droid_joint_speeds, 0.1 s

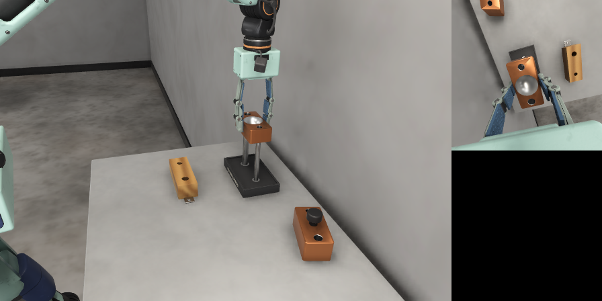R joints 6 48 16 71 -13 63 -67, 643 33 171, 0 0 -100, -98 20 0, 57. Torso joints 410. Base. Camera 187 -650 528, 43 77 -47, 88 -48 1

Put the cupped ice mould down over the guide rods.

[-0.01, 0.05, -0.01, 0.06, -0.01, -0.11, 0.02, 0.65, 0.000, 0.000, 0.000, 0.00]
